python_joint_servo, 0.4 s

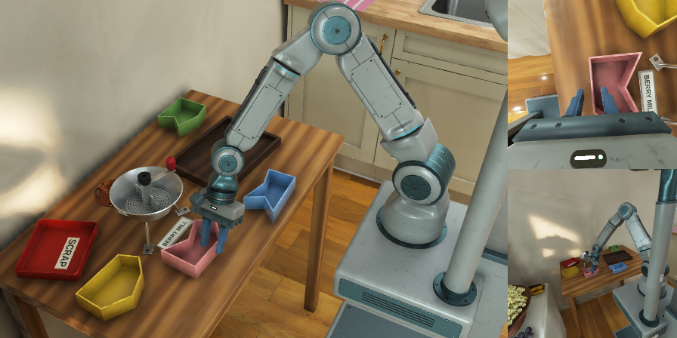R joints 2 34 36 119 -4 22 124, 452 271 54, 2 34 -94, 100 -7 0, 32. Torso joints 515. Base. Camera -60 1025 1051, 36 -67 -65, -88 -47 0
arm.servo_j([0.039, 0.586, 0.620, 2.082, -0.076, 0.380, 2.172])
arm.gripper.move(0.032)
torso.move(0.515)
base.move(0.000, 0.000, 0.000)

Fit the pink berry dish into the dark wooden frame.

arm.servo_j([0.002, 0.618, 0.588, 2.079, -0.087, 0.344, 2.182])
